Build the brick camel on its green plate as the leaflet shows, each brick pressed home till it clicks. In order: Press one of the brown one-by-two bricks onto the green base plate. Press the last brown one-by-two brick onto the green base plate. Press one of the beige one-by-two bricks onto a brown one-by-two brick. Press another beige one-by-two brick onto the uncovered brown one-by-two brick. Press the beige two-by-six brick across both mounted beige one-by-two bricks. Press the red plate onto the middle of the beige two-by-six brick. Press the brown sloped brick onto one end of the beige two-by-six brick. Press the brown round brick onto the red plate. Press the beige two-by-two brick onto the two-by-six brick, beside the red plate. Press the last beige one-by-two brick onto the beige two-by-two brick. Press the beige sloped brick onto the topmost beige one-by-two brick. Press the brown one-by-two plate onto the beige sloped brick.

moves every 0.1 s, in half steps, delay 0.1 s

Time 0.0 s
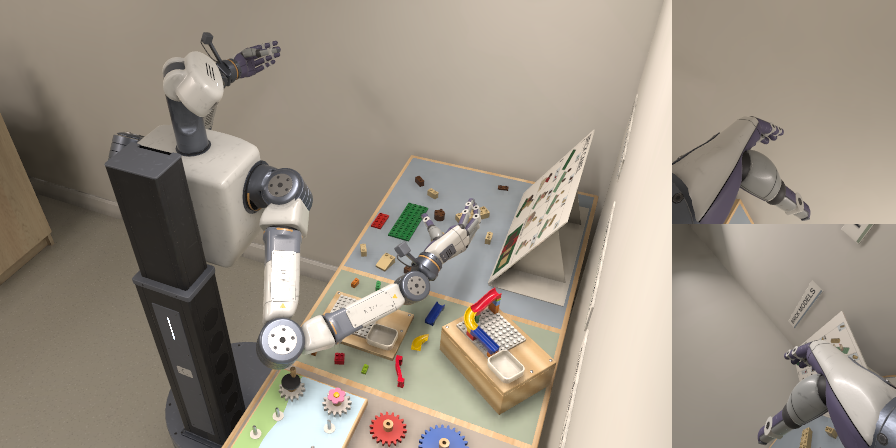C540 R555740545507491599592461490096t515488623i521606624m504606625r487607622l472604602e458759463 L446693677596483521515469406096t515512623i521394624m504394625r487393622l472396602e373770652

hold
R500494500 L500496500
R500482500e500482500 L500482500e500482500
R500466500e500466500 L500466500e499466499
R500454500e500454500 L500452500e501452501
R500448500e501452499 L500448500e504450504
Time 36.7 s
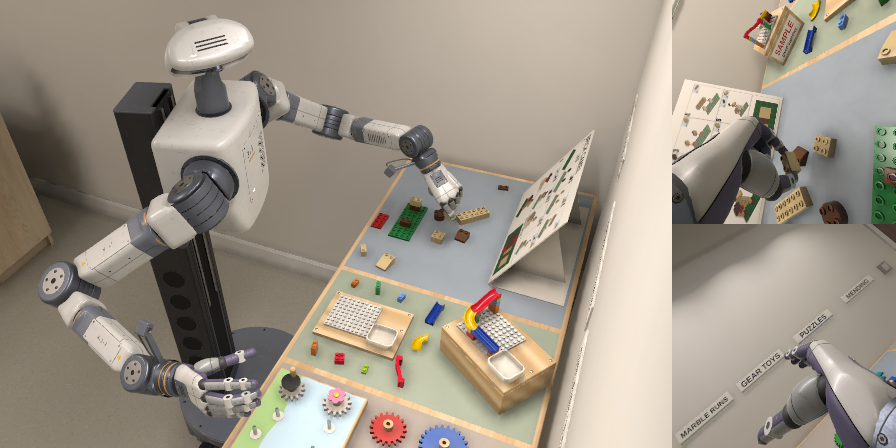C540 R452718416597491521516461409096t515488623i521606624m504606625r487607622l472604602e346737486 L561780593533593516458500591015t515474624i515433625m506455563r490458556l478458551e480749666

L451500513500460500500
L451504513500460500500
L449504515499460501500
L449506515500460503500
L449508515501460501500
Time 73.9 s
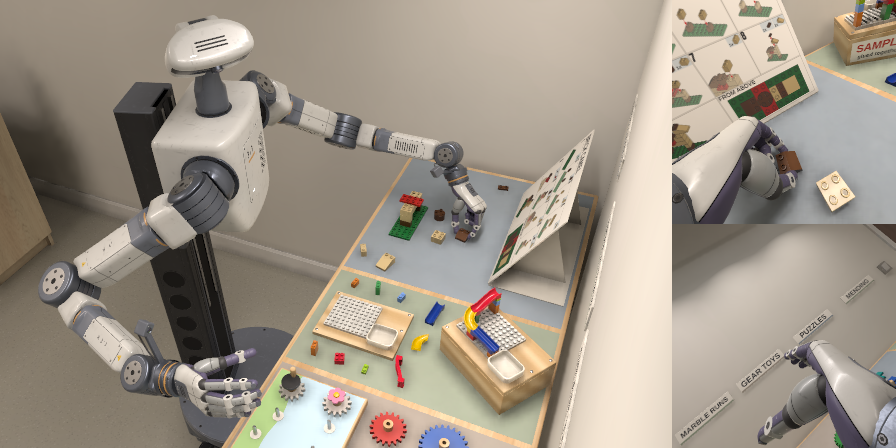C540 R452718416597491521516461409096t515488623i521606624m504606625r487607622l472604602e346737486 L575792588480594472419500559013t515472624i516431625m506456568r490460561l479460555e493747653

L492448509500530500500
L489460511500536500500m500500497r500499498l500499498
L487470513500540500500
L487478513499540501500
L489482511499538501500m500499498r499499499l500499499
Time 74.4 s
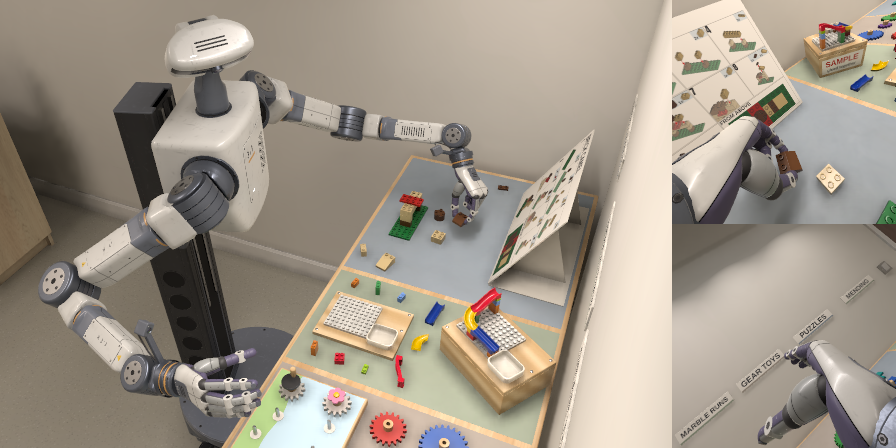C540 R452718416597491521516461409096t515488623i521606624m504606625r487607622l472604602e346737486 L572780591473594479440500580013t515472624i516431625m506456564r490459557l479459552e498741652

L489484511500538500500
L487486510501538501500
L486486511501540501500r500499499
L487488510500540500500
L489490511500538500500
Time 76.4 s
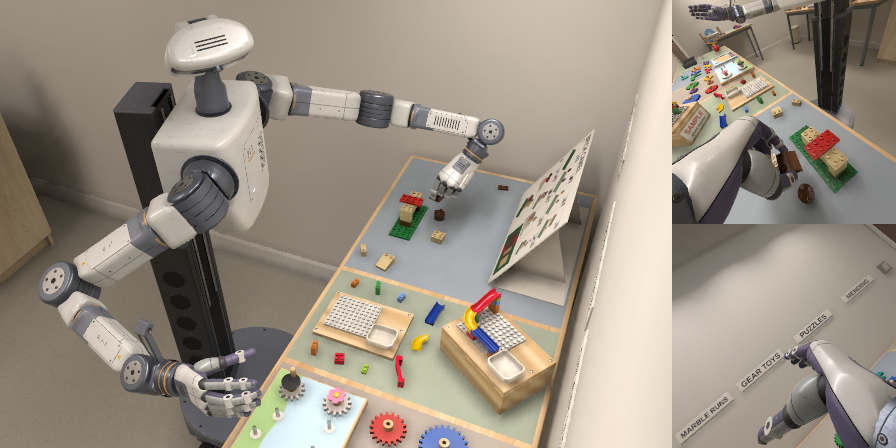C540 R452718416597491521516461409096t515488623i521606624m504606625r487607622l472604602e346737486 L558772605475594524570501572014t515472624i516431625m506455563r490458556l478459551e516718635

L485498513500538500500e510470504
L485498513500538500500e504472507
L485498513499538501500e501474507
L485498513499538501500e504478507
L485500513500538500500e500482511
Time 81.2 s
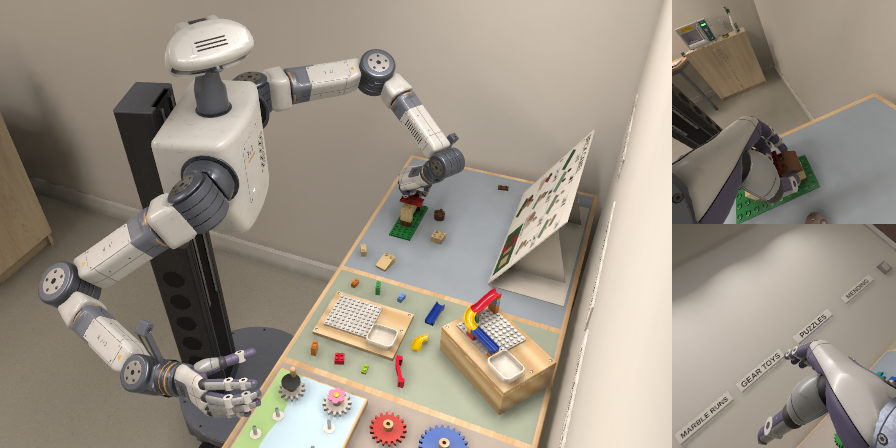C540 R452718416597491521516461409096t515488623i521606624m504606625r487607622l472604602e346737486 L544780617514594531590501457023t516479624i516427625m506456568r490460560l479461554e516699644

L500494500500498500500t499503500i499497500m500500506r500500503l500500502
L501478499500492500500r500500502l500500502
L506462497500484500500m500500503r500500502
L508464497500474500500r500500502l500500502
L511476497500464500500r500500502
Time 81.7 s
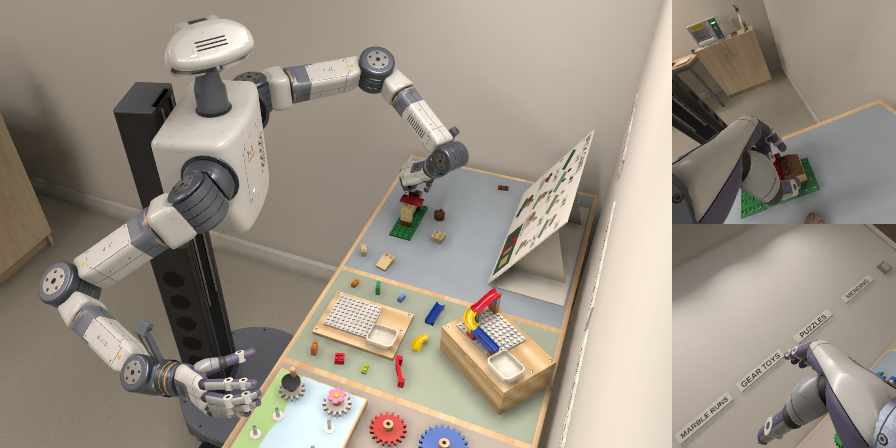C540 R452718416597491521516461409096t515488623i521606624m504606625r487607622l472604602e346737486 L544773617510594533595501468027t515482624i515424625m506456574r490460564l478461558e515697645

L513488496500460500500r500500502l501500502
L513492496500460500500
L513494496500462500500
L513494496500460500500e501506496
L513496496500460500500e500502494
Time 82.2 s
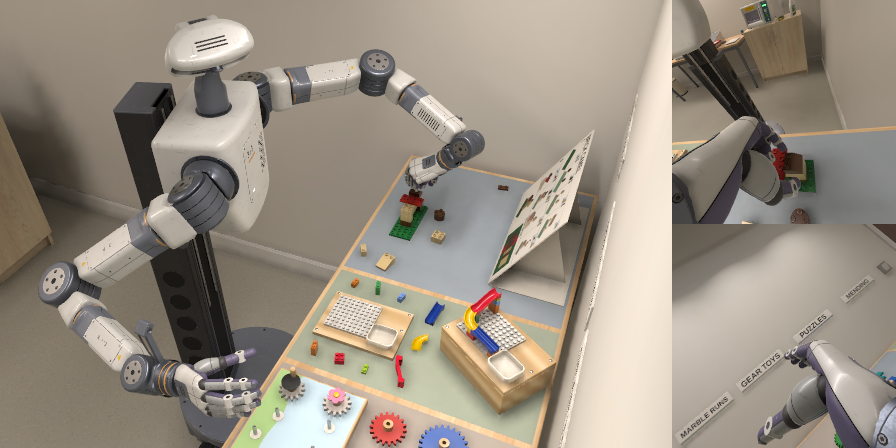C540 R452718416597491521516461409096t515488623i521606624m504606625r487607622l472604602e346737486 L547771616499594534600501500027t515482624i515424625m506456574r490460566l479461560e516699644

L513498496499460499500
L513500496499462499500
L513504498500460500500
L514500497500460500500
L511502497500462500500
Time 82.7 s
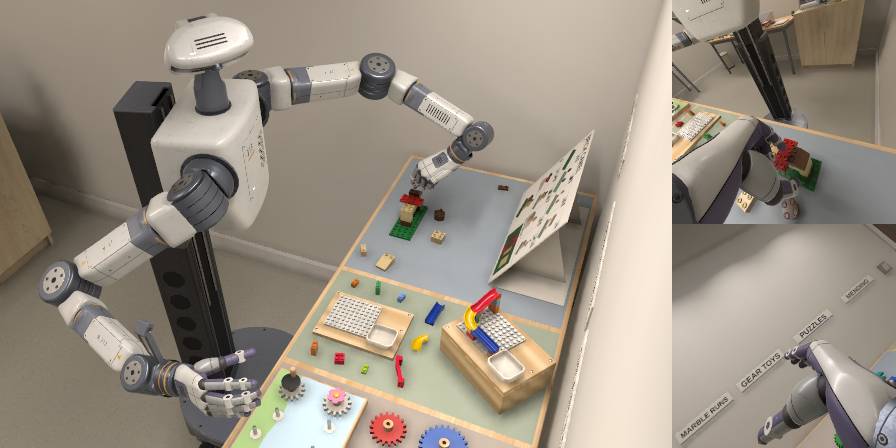C540 R452718416597491521516461409096t515488623i521606624m504606625r487607622l472604602e347737486 L550771615487594531593501536027t515482624i515424625m506456574r490460566l479461560e516701643

L511502497500462500500
L513502498501460499500
L513502498501460499500e497504511
L511504497500460500500e496502513
L511504497499460499500e493500518
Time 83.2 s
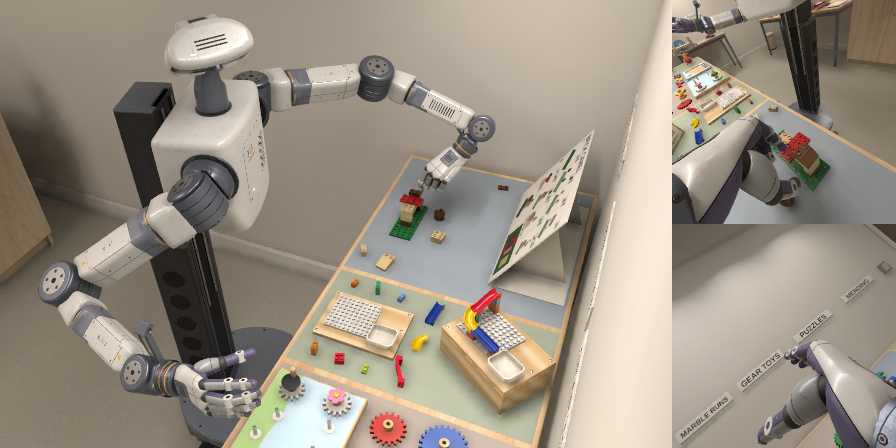C540 R452718416597491521516461409096t515488623i521606624m504606625r487607622l472604602e346737486 L553771614477594526574500567027t515482624i515424625m506456574r490460566l479461560e515703645

L513504498499460499500
L511508500500460500500
L513508498500462500500
L511508497500462500500
L511510497499460499500
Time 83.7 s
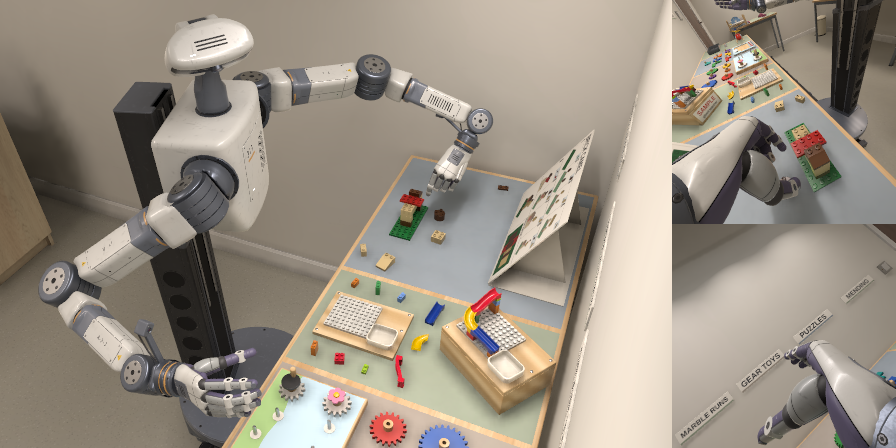C540 R452718416597491521516461409096t515488623i521606624m504606625r487607622l472604602e346737486 L556773613469594514542500591027t515482624i515424625m506456574r490460566l479461560e512705651

L510510498499460499500
L510510498500460500500e485498530
L510512498500460500500
L511514497501460499500
L510518498501460499500
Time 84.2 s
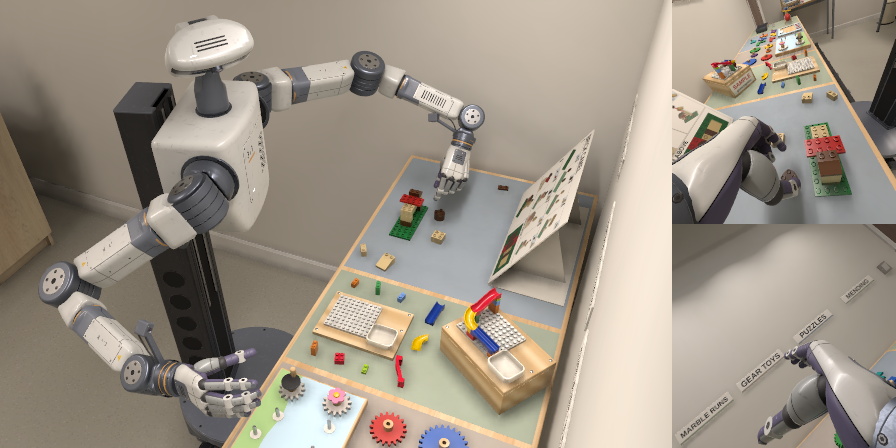C540 R452718416597491521516461409096t515488623i521606624m504606625r487607622l472604602e346737486 L559776612466594503507500600027t515482624i515424625m506456574r490460566l479461560e508706659

L510520498499460499500
L510526498499460499500
L510532498500462500500
L507540499500472500500e493512510
L504540499499484499500e499512501
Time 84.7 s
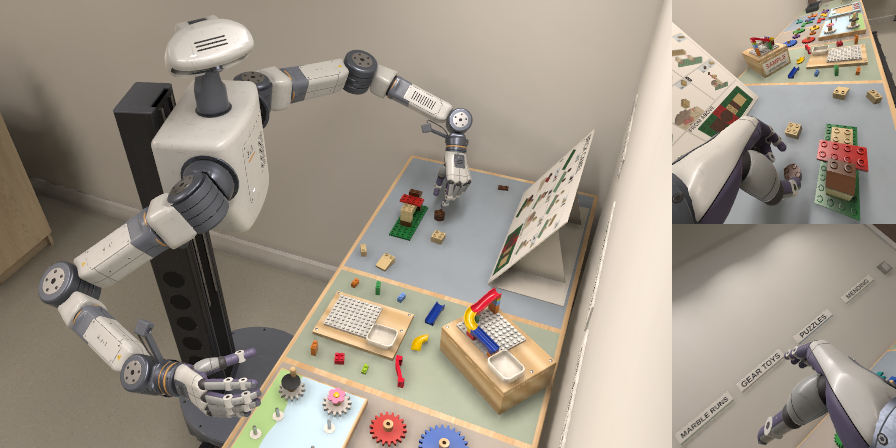C540 R452718416597491521516461409096t515488623i521606624m504606625r487607622l472604602e346737486 L561784611467594491474500596027t515482624i515424625m506456574r490460566l479461560e504709665

L501526499
L500510500501498499500
hold
L500498500500500500500
hold
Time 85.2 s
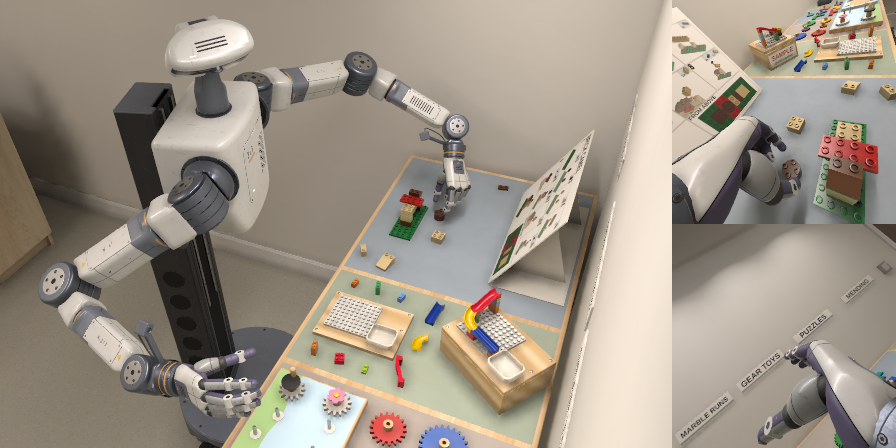C540 R452718416597491521516461409096t515488623i521606624m504606625r487607622l472604602e346737486 L561787611468594490471500596027t515482624i515424625m506456574r490460566l479461560e504710665

L500504500
L501520499
L504534499t500496500i500504500
L504536499
L500530500t500496500
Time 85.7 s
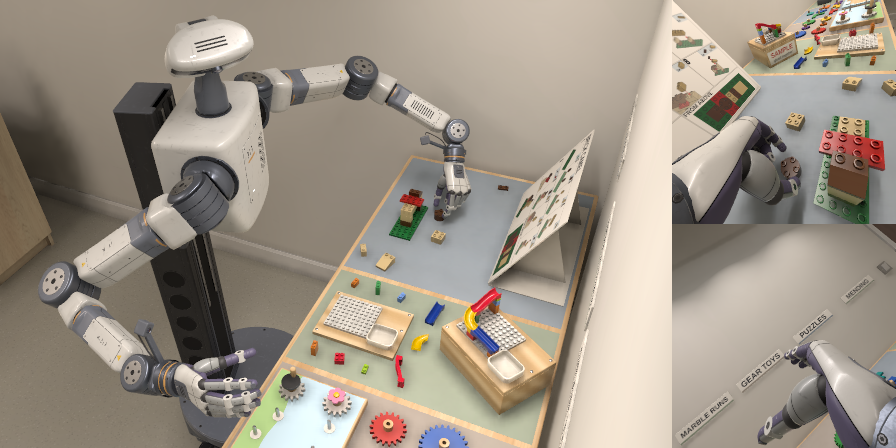C540 R452718416597491521516461409096t515488623i521606624m504606625r487607622l472604602e346737486 L562793610468594490471500596023t515480624i515427625m506456574r490460566l479461560e504713663

L500516500t500496500i500504500
hold
L500500500t500497500i500504500
Lt500497500i500503500
Lt500496500i500504500
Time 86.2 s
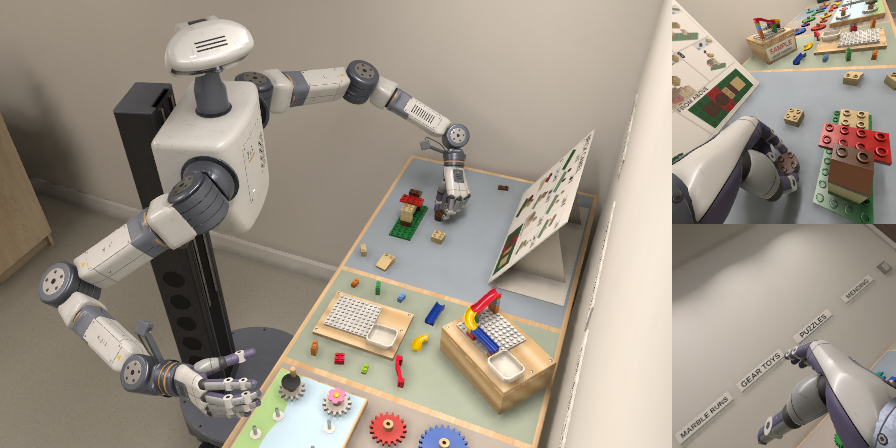C540 R452718416597491521516461409096t515488623i521606624m504606625r487607622l472604602e346737486 L562795610468594490471500596017t515475624i515431625m506456574r490460566l479461560e505715662

Lt500497499
Lt500490497i501511497m500500498r500499498l500500498
Lt501482495i503518495m500500497r500500497
L500496500t501482495i503518494m500500497r500500497l501500497
L500474500t502481495i503518494m500500497r500500497
L500448500500504500500m500500497r500500497l501499498
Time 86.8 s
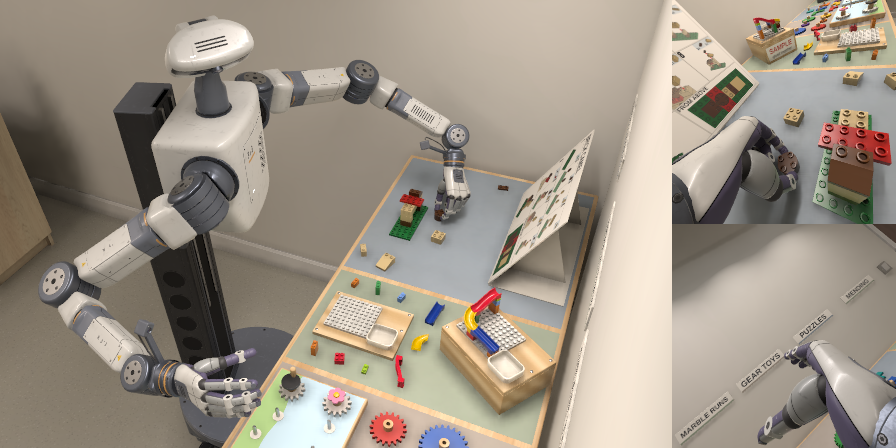C540 R452718416597491521516461409096t515488623i521606624m504606625r487607622l472604602e346737486 L562794610468594490471500596015t515474624i516433625m506456571r490460563l479461557e504714663

L496436499499518501500i502518495m500500497r500500497l500500498
L490438499499530501500m500500497r500500497l500500498
L489452497500538500500
L489464497500540500500m500500497r500499497l500499498
L487474496500540500500
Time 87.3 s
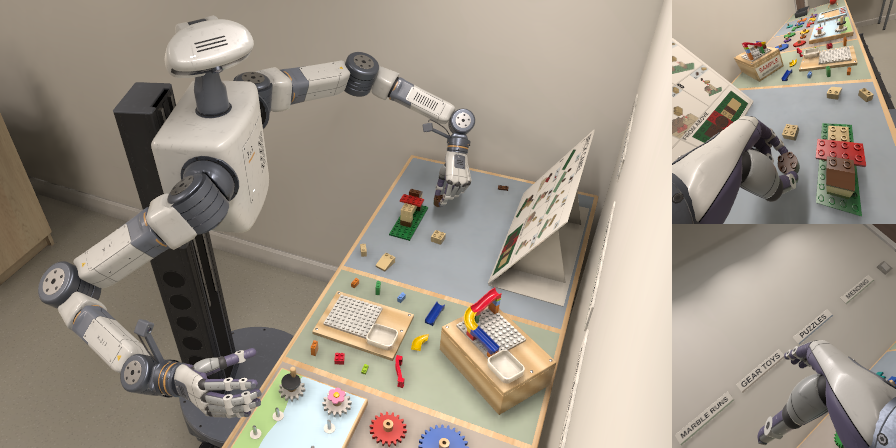C540 R452718416597491521516461409096t515488623i521606624m504606625r487607622l472604602e346737486 L560780610467594497493500600014t515474624i515433625m507456566r490460559l479460554e506708661

L487478499500540500500e521488470
L486482497500540500500m500499498r499499499l500499498
L487484496501538501500
L487486496501538501500
L487486499500540500500r500499499
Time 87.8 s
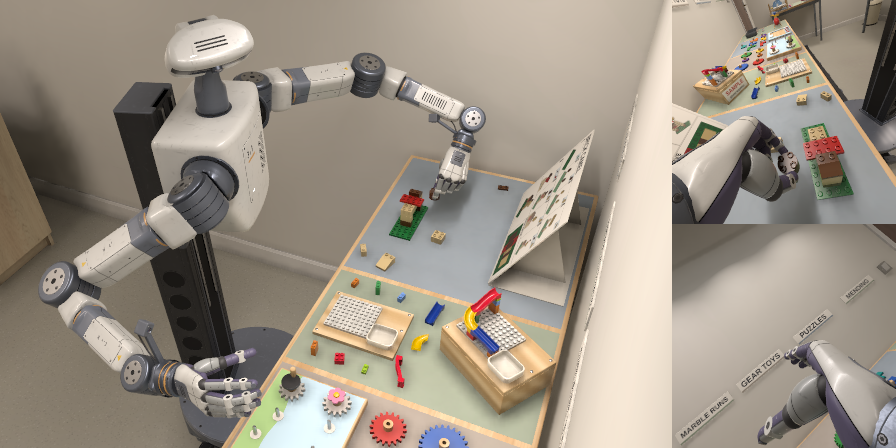C540 R452718416597491521516461409096t515488623i521606624m504606625r487607622l472604602e346737486 L556774610468594509529500596015t515474624i515433625m507455563r490458557l478458551e511706654

L487488499499540501500
L486488497499540501500
L486490497500538500500e515488476
L486492497500538500500
L486492497500540500500
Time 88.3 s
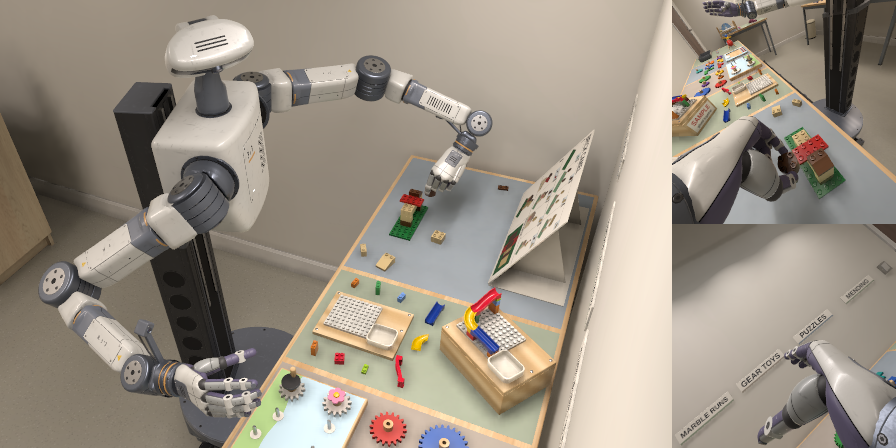C540 R452718416597491521516461409096t515488623i521606624m504606625r487607622l472604602e346738486 L553771610473594519561501580015t515474624i515433625m507455563r490458556l478458551e514704648

L486492497500540500500
L486492500501538501500
L486494500501538501500
L486496497500540500500
L486496497500540500500e503482489
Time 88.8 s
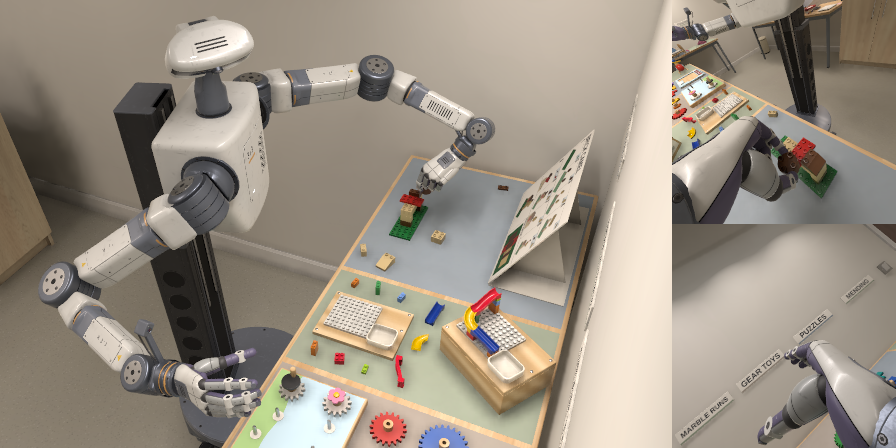C540 R452718416597491521516461409096t515488623i521606624m504606625r487607622l472604602e346738486 L550769610482594528585501553015t515474624i515433625m507455563r490458556l478458551e515703644

L484496499500540500500e501480493
L484496499500538500500
L484498499500538500500
L486496500500538500500
L486498500500540500500e503482497
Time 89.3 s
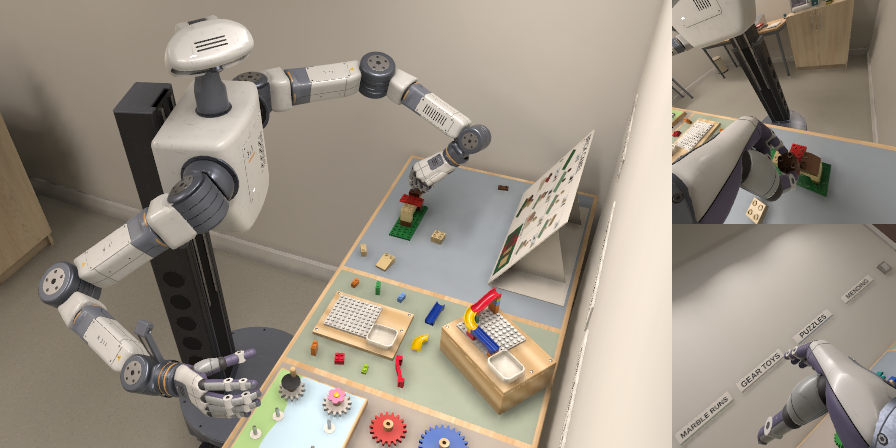C540 R452718416597491521516461409096t515488623i521606624m504606625r487607622l472604602e346737486 L547769610492594532597501523015t515474624i515433625m507455563r490458556l478458551e516700643

L486498500500540500500e503470491
L486500497500538500500e503474491
L484500499500538500500e501480496
L484504502500538500500
L487504502500538500500
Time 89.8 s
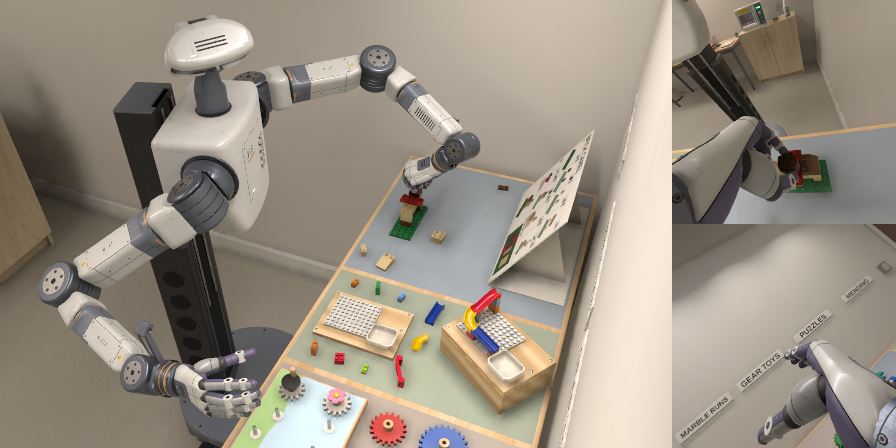C540 R452718416597491521516461409096t515488623i521606624m504606625r487607622l472604602e346737486 L543768610504594533599500487015t515474624i515433625m507455563r490458556l478458551e516694642

L486512500500534500500
L489520500500530500500
L494528500501518501500
L497528500
L500518500500500500500
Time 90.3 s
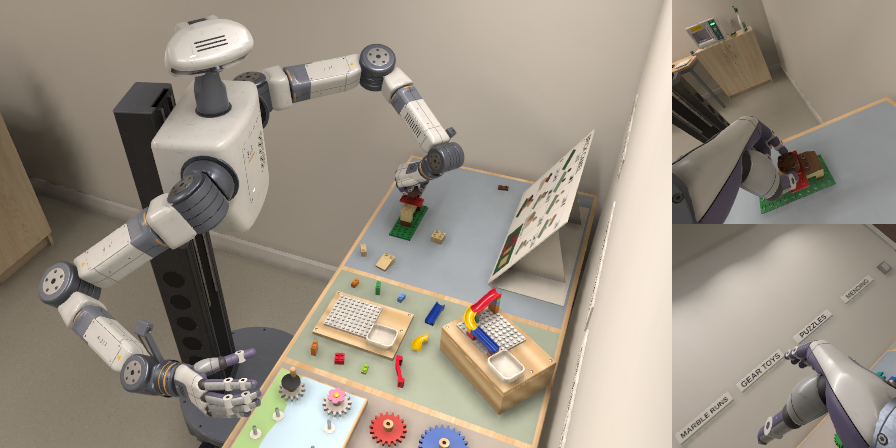C540 R452718416597491521516461409096t515488623i521606624m504606625r487607622l472604602e346737486 L540773610513594531591501460015t515474624i515433625m507455563r490458556l478458551e516696642

hold
hold
hold
L497502503499498499500
L497504506497496497500
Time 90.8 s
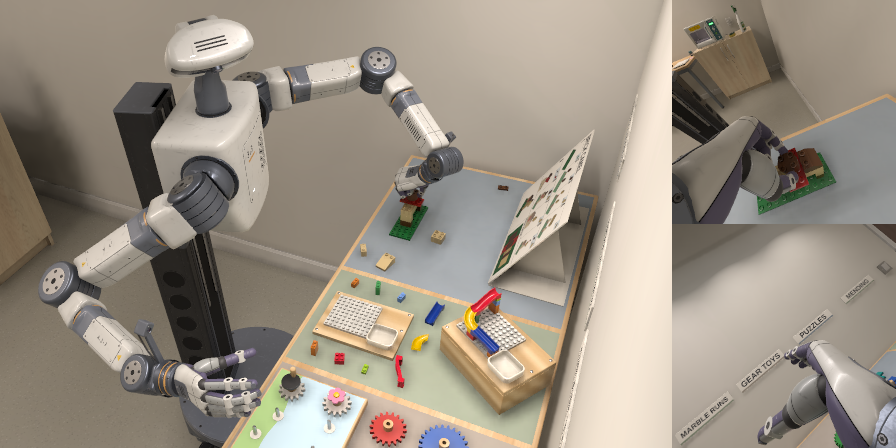C540 R452718416597491521516461409096t515488623i521606624m504606625r487607622l472604602e346737486 L540775610513594530592500460015t515474624i515433625m507455563r490458556l478458551e516696642

L499504504
L500504503
L500506500
L500508500
L500508500
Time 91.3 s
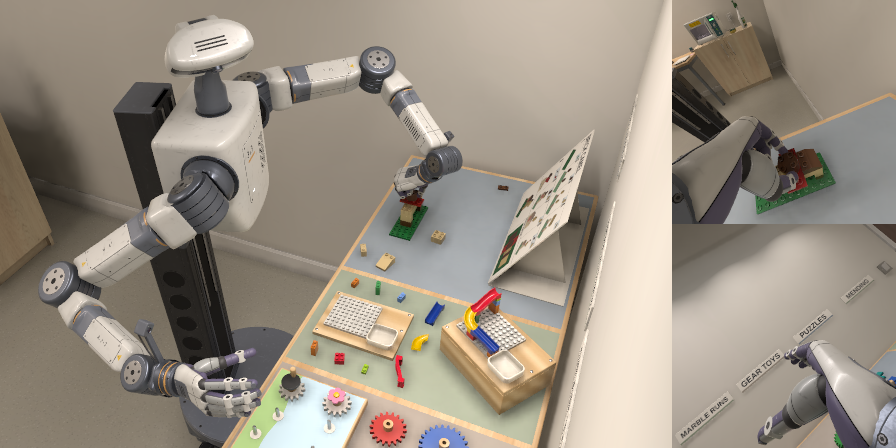C540 R452718416597491521516461409096t515488623i521606624m504606625r487607622l472604602e346737486 L540776611514595529592499461015t515474624i515433625m507455563r490458556l478458551e516697643

L500510500
L500518500
L500526500
hold
L500516503
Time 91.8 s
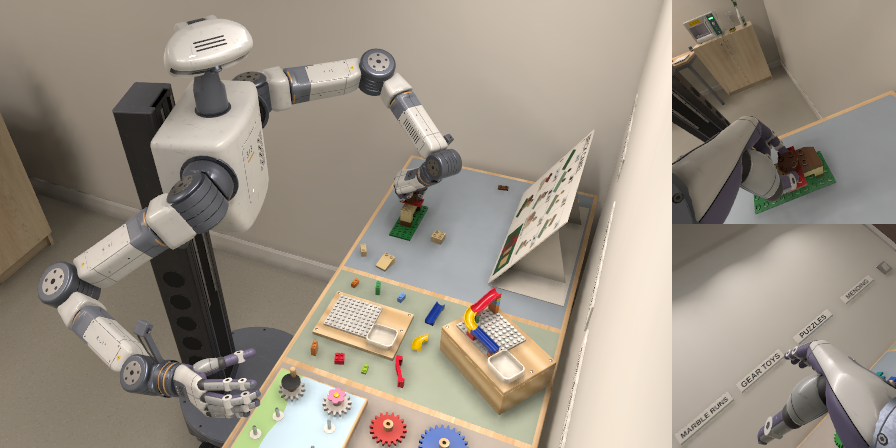C540 R452718416597491521516461409096t515488623i521606624m504606625r487607622l472604602e346737486 L540778610514594530592499461015t517474624i515434625m507455563r490458556l478458551e516698642

hold
hold
L501508501t500490498i501509498
L501500501t499500500i500501500
L501498501t500502500i500498500e501494499
L501496501t500502500i500498500e500490500
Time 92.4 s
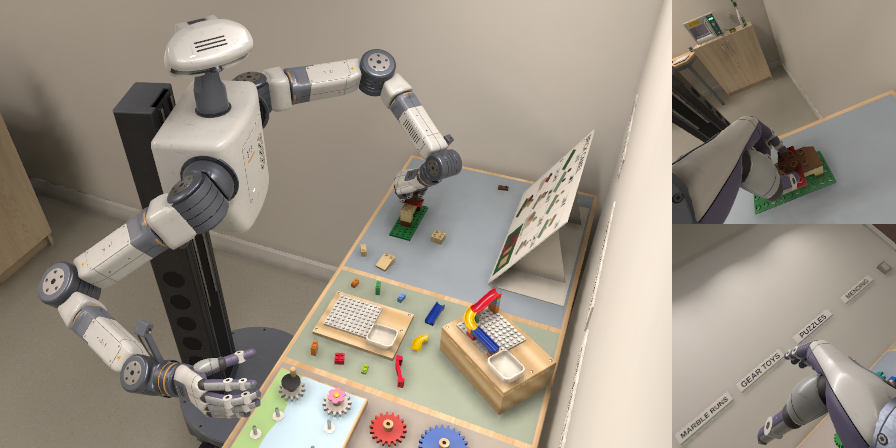C540 R452718416597491521516461409096t515488623i521606624m504606625r487607622l472604602e346737486 L540778610513595530592499461018t516476624i515432625m507455563r490458556l478458551e516698643

L500486500
L499476499
L497472500
L497474500t499495500i500504500m500501511r500502510l501503509
L499482499
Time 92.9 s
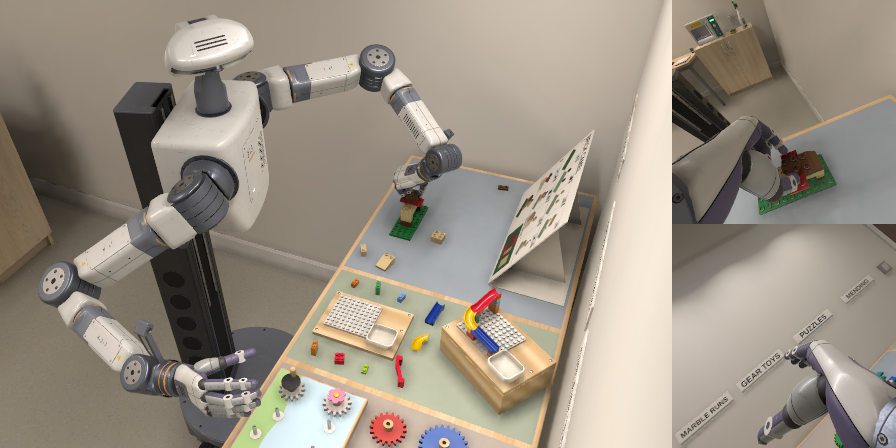C540 R452718416597491521516461409096t515488623i521606624m504606625r487607622l472604602e346737486 L540772610514595529592499461017t516476624i515432625m507456566r490459558l479460553e516694644

L500490497i500504500
L500498500t499496500i500504500
L500502500i500504500
L500504500t499496500i500504500
L500504500t500496500i500504500
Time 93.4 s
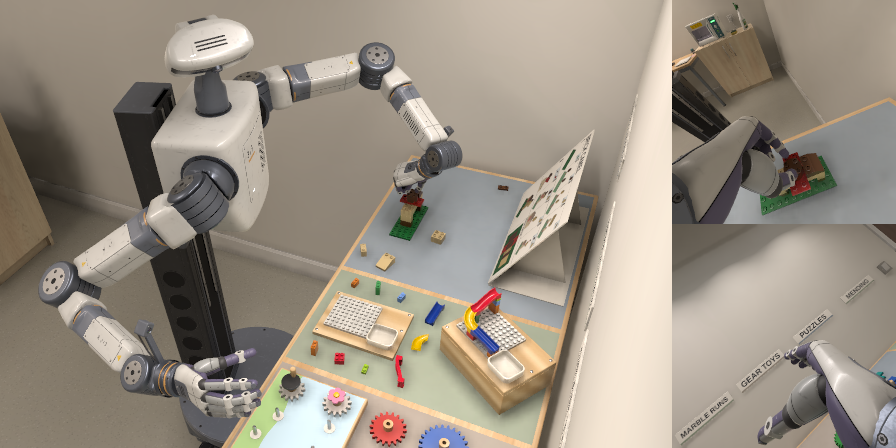C540 R452718416597491521516461409096t515488623i521606624m504606625r487607622l472604602e346737486 L540771610514595529592499461007t515469624i515438625m507456574r490460566l479461560e516694644

L500504500t500496500i500504500
L500504500t500496500i500504500
L500504500t500496500i500504500
L500504500t500499500i500502500
L500506500t501492498i501508498m500500499r500500499l500499499
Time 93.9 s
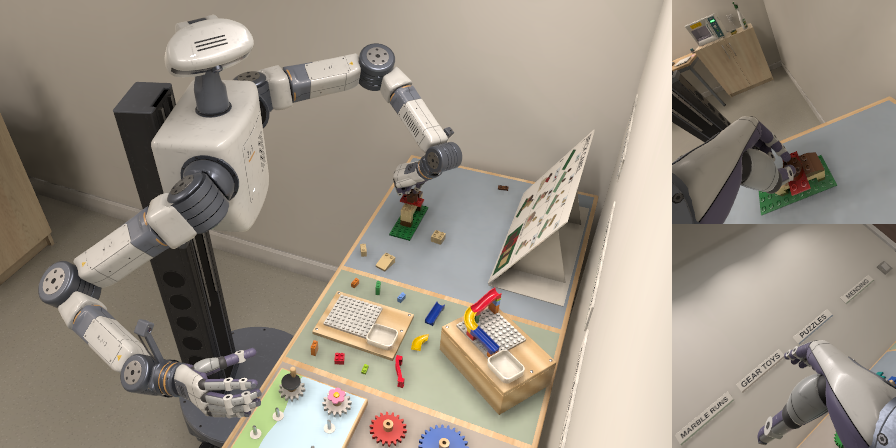C540 R452718416597491521516461409096t515488623i521606624m504606625r487607622l472604602e346737486 L540772610514595529592499461000t515464624i516444625m507456574r490460566l479461560e516695644

L500508500t500497499i500503499m499500500r501500500
L500512500t501492497i502508497m500500498r500500498l500499498
L500516500t500501500i500501500m500500501r500500501l500500501
L500524500t500497499i501504499m500500499r500500499l500500499
L500530503t500492498i501509497m500500497r500500497l500500498
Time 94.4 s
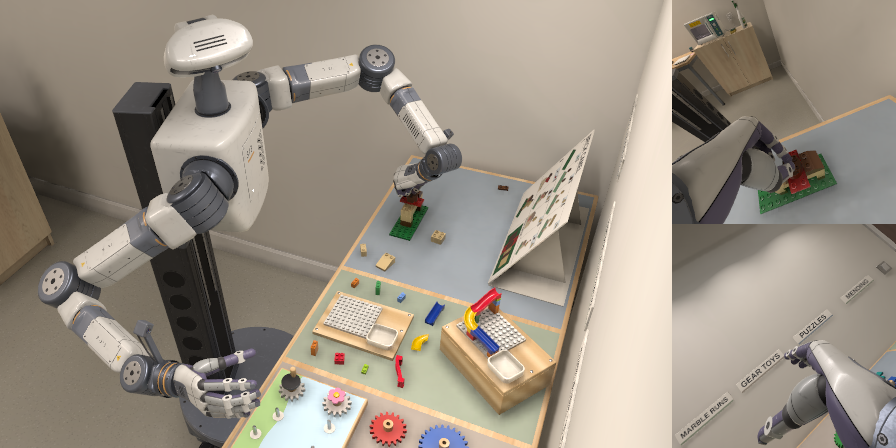C540 R452718416597491521516461409096t515488623i521606624m504606625r487607622l472604602e346737486 L540773610514594530592498461000t517459622i517448624m506456573r490460565l478461559e516695643

Lt500490497i502510496r500500497l501500497
L499530504i501510496m500500497r500500497l501499498
Lt499492498i501509496m500500497r500500497l501499498
Lt498494498i500508496m500500497l500500498
L497526506i501507497m500500497r500500497l500500498
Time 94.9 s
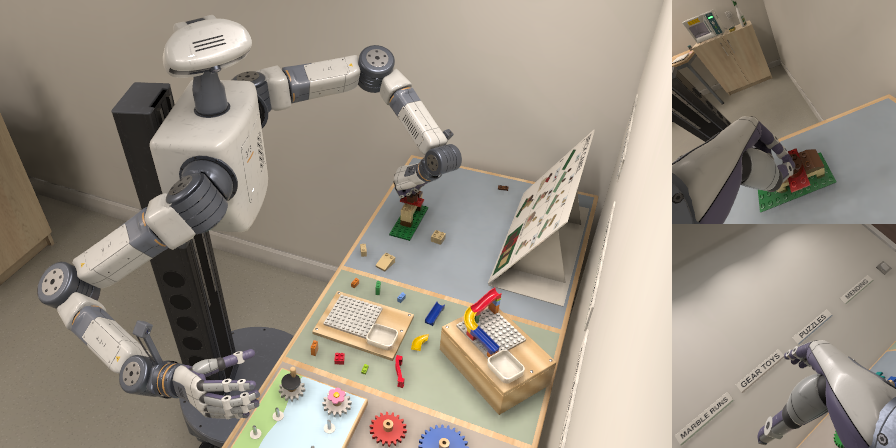C540 R452718416597491521516461409096t515488623i521606624m504606625r487607622l472604602e346737486 L540774610515594530592497461000t518458622i517449624m506456568r490460560l479460555e516696643

L499512507t498495499m500500497l500500498
Re500502500 L497498509t499492497i502509496m500500497r500499497l500499498e499492504
L496496507t499490497i502511496m500500497l500499498
L494498503t500490497i501510496m500499498
L496498496t500491497i501509496r499499499l500499499
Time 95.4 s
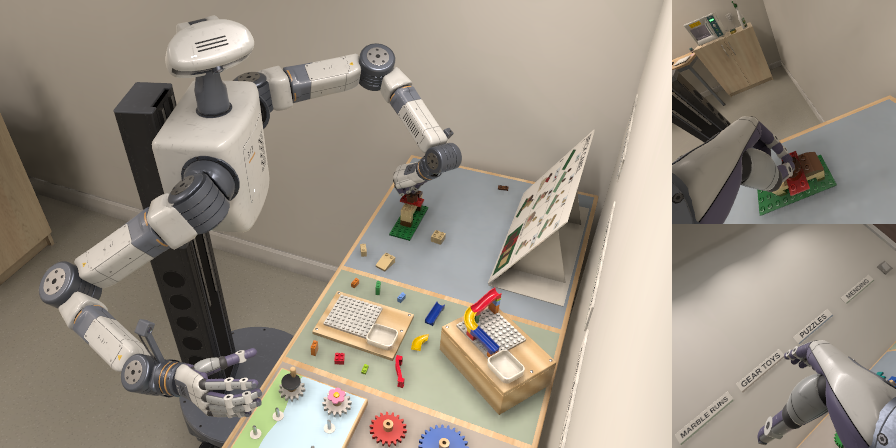C540 R452718416597491521516461409096t515488623i521606624m504606625r487607622l472604602e346738486 L539773611514595529592499461000t516459623i517449624m506456563r491459557l478459552e516694644

L499498493t499504501i499496501m500501508r500501507l500502506
L504500496r500501507
L506502500t499503501
L504502504m500500502r500500502
L500500506m500500502r500500502l501500502
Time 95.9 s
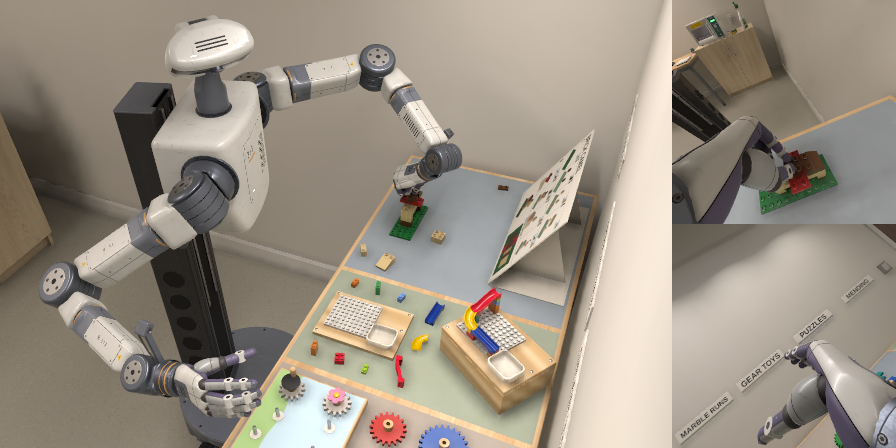C540 R452718416597491521516461409096t515488623i521606624m504606625r487607622l472604602e346738486 L540773610514595529592499461000t515462624i516445625m506457571r490460564l478461557e516695643

L499502504t500501501m500500502r500500502
L499504499i500499500m500500502
L497510497m500500502r500500501
L499516499
L499524501t498501500
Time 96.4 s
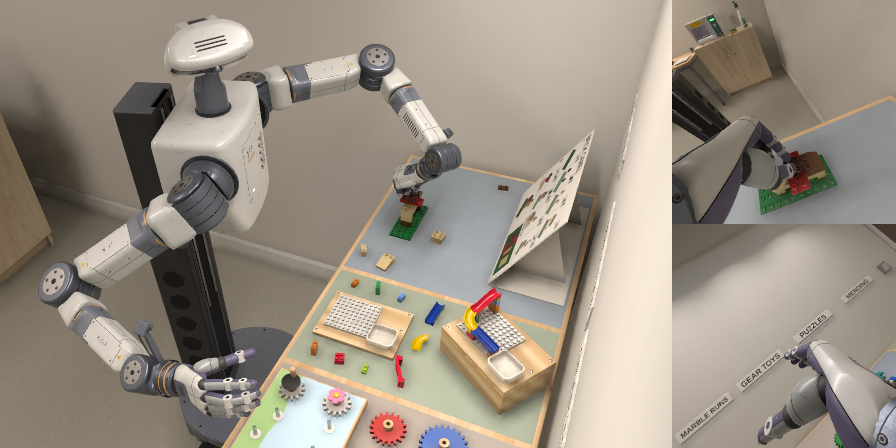C540 R452718416597491521516461409096t515488623i521606624m504606625r487607622l472604602e346737486 L539773610514594530592498461000t517462624i516444625m506457574r490460566l479461559e516695643

L500532503
L500532503t496501500i500501500
L500532506
Lt493502501i500503500
Lt492503501
L501528507i500503499
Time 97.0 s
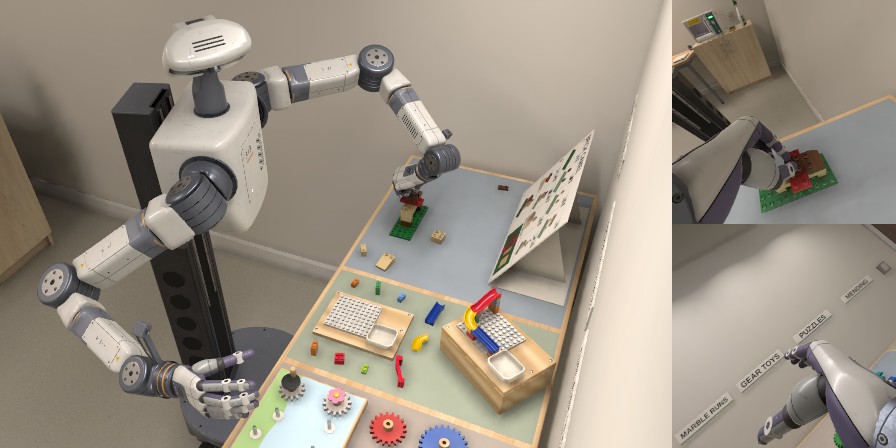C540 R451718416597491521516461409096t515488623i521606624m504606625r487607622l472604602e346738486 L539773609515594530592497461000t519461624i516442626m506457574r490460566l479461559e516695643

L501514507t491503501i500503499
L501500507t490503501
L501494504t490503500i500503499
L500488500t492509500i499495500e499488501
L500474494497494503500t496522499i499482500e499482501
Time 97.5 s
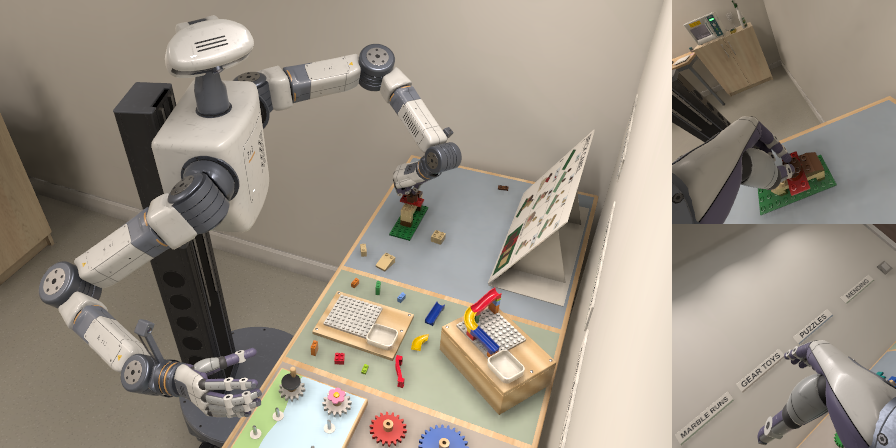C540 R452718416597491521516461409096t515488623i521606624m504606625r487607622l472604602e346738486 L540773610514595529592498461000t512462625i516445625m506457574r490460566l479461559e516695644

L506462491494488503500t504520499i499479500
L511468489490478504500t506512500
L517480486487470504500t506503500
L517492483484466504500
L515496481483464503500
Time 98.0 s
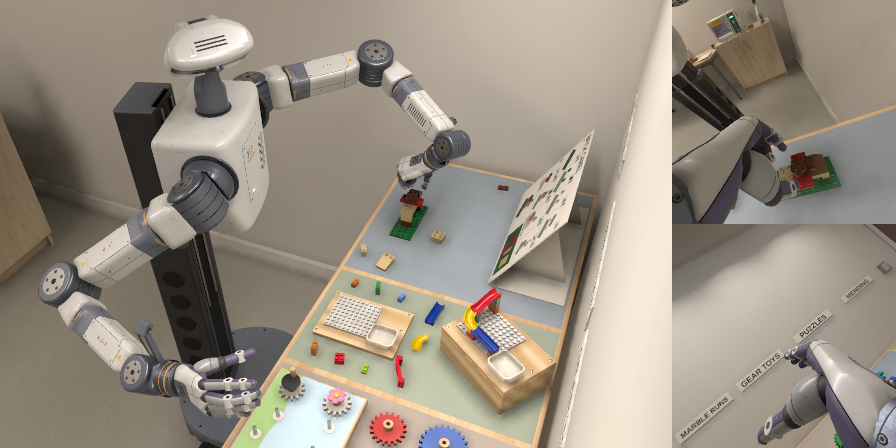C540 R452718416597491521516461409096t515488623i521606624m504606625r487607622l472604602e346737486 L542765607506597524598499478028t514483624i515424625m506457574r490460566l479461559e515693645

L514500483484464502500
L515502484484466502500e496510510
Re500498500 L517504483483468500500e496506510
L515506481484466499500
L514508483483466497500
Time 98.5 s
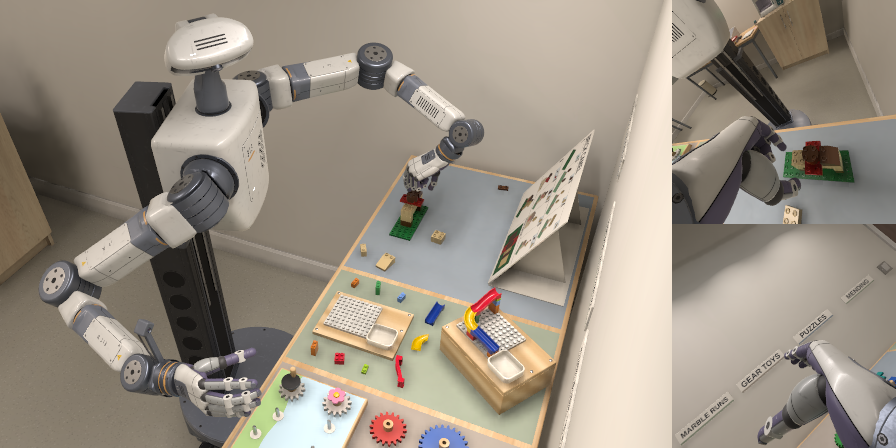C540 R452718416597491521516461409096t515488623i521606624m504606625r487607622l472604602e346737486 L546766602499600510599500510028t515483624i515424625m506457574r490460566l479461559e514696648

L514506483484466496500
L513508484484466496500
L514510483486466495500
L514512483484466493500e489510526
L511514483484466493500e488510527
